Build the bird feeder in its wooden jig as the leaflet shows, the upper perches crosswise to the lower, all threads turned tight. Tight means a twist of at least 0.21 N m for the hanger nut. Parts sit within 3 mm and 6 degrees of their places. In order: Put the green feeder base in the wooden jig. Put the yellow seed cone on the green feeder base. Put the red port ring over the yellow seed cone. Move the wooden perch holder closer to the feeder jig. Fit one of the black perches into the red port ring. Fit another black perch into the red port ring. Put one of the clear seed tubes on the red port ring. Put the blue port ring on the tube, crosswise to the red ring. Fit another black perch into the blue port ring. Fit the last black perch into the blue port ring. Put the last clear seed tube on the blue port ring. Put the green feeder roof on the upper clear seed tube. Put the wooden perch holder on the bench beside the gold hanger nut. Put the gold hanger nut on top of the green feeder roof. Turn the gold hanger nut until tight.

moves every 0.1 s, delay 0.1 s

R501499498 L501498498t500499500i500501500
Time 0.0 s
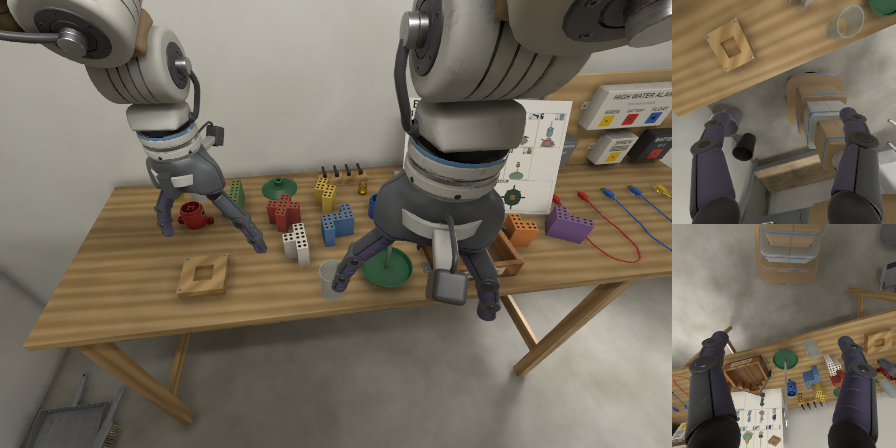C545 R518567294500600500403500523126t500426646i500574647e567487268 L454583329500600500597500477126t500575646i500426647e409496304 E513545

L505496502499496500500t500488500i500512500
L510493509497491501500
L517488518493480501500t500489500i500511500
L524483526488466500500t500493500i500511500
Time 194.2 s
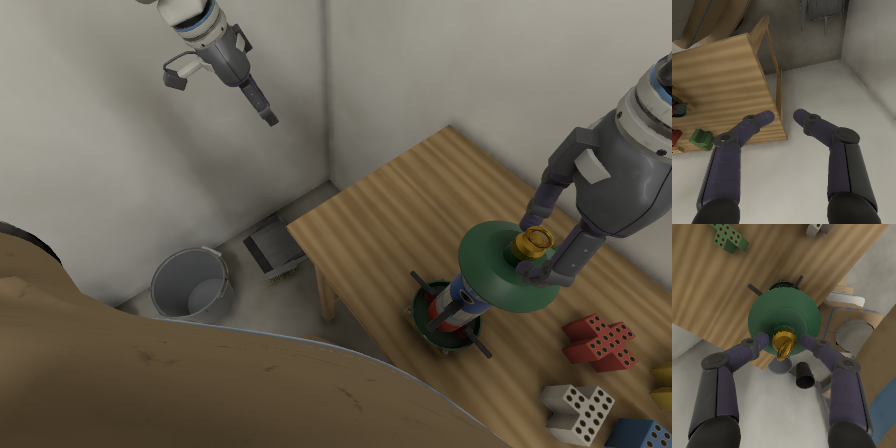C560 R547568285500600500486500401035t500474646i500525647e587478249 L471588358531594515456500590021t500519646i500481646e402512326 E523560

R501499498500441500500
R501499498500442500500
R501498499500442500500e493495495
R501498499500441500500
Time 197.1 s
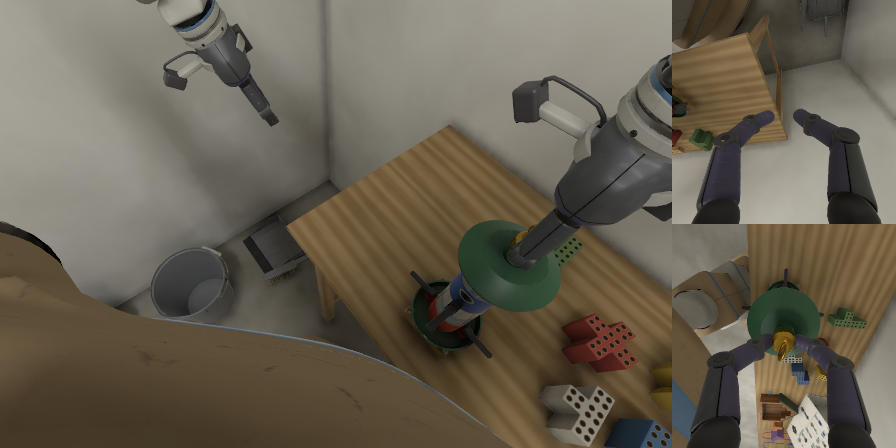C560 R547568285500600500589500545019t500481645i500517646e581472244 L471588358531594515456500590021t500519646i500481646e402512326 E523560

R501498498500559500500
R500498498500559500500
R500499498501560500500
R500498498501559499500e503505505
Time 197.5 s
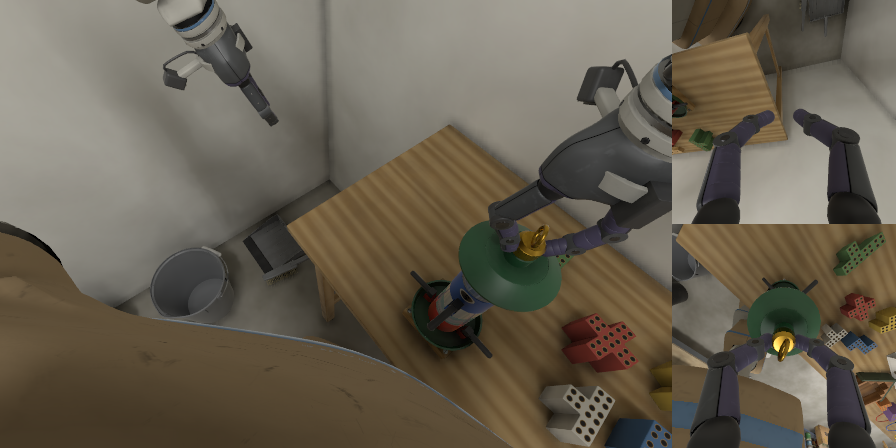C560 R547568285500600500593500464019t500481645i500517646e584475246 L471588358531594515456500590021t500519646i500481646e401512325 E523560

R500498498500559500500
R500499498500559500500
R501498499500560500500e504505506
R501498498500559500500
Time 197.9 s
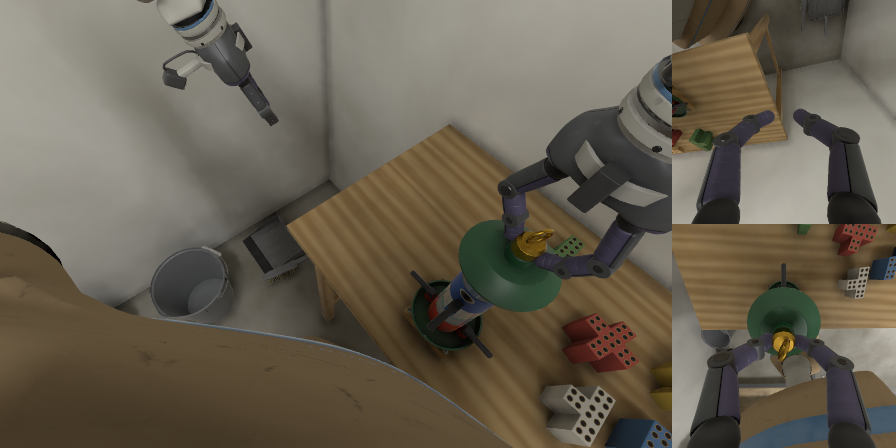C560 R547568285500600500536500407019t500481645i500517646e586477248 L471588358531594515456500590021t500519646i500481646e401512325 E523560

R500498498500559500500
R500499498500560500500e503505505
R500498499501559500500
R500498498501560499500
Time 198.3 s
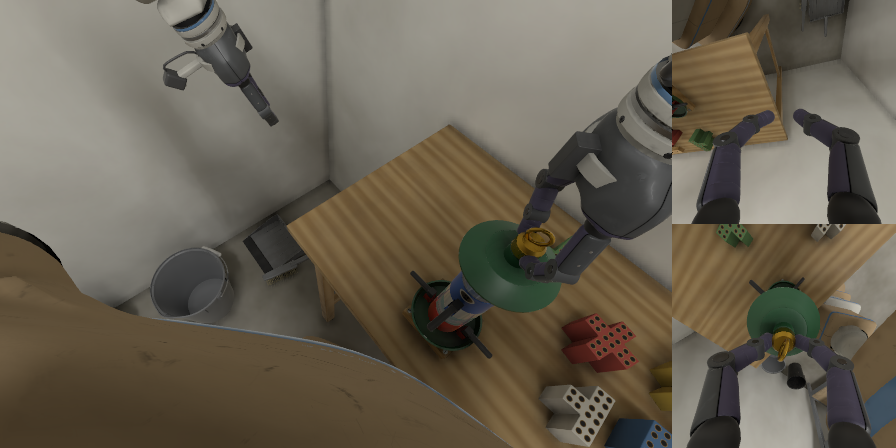C560 R547568285500600500455500411019t500481645i500517646e588479249 L471588358531594515456500590021t500519646i500481646e401512325 E523560

R500499498500559500500
R501498499500559500500
R501498499500558500500e502505504
R501498498500559500500
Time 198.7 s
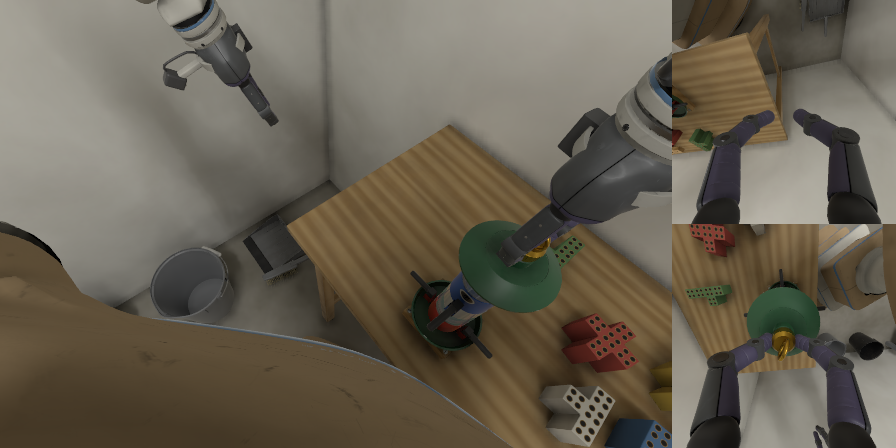C560 R547568285500600500404500473019t500481645i500517646e589481252 L471588358531594515456500590021t500519646i500481646e401512325 E523560

R500498498500560500500
R501498499501559500500
R501498499501559500500e501504505
R501498498500559500500
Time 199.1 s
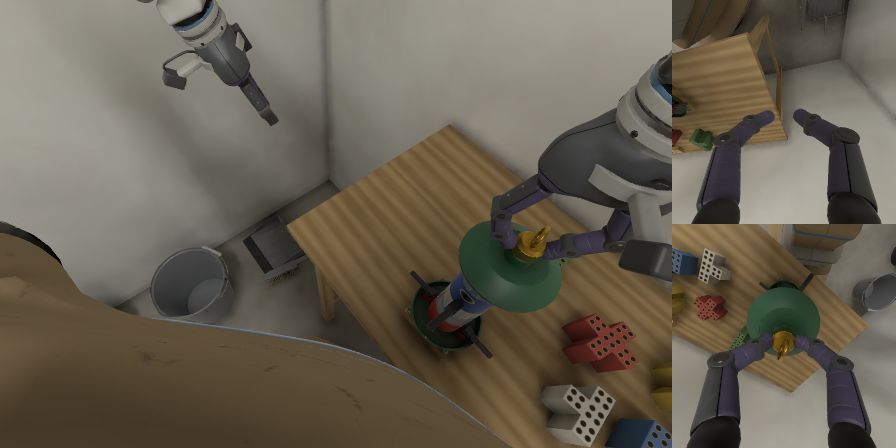C560 R547568285500600500415500553019t500481645i500517646e591484254 L471588358531594515456500590021t500519646i500481646e401512325 E523560

R500498498500558500500t500522490
R500498498500552500500
R500498498500544500500t500517493i500475489e500503502
R501498498500526500500t500506498i500491497
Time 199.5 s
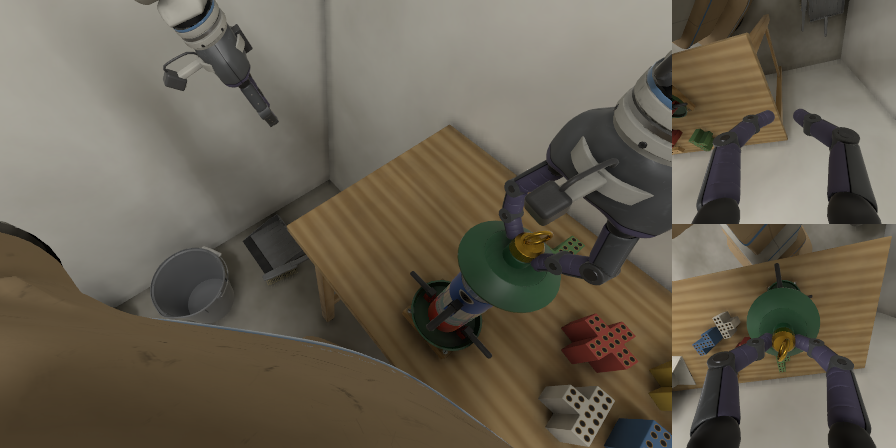C560 R547568285500600500473500596020t500481645i500517646e592486255 L471588358531594515456500590021t500519646i500481646e401512325 E523560

Rt500499500i500501500
Rt500497500i500503500
Rt500495500i500505500
Rt500495500i500506500
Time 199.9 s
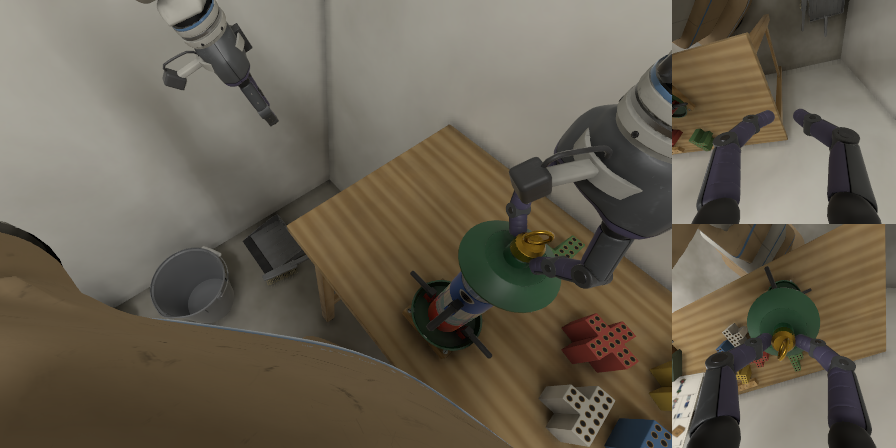C560 R547568285500600500481500598026t500477646i500520646e592486255 L471588358531594515456500590021t500519646i500481646e401512325 E523560

hold
hold
R500499498500498500500
R500499498500484500500
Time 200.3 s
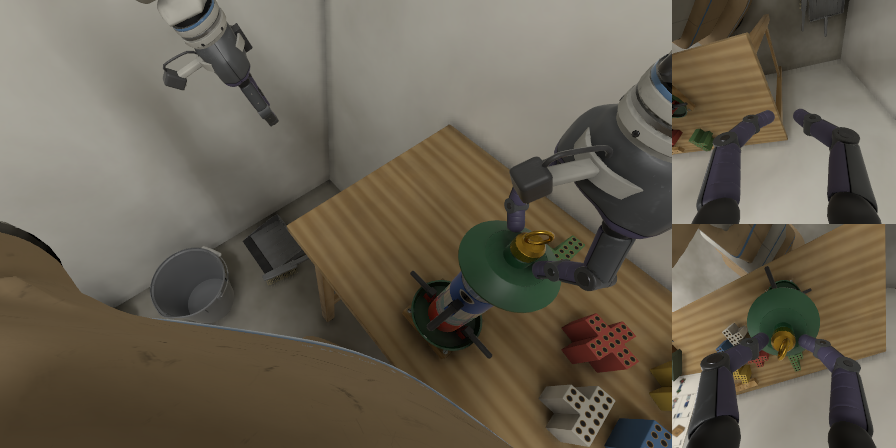C560 R547568285500600500480500598035t500474646i500525646e592486255 L471588358531594515456500590021t500519646i500481646e401512325 E523560

R500499498500468500500
R501499498500455500500
R501499498500447500500
R501499499500442500500e497494495
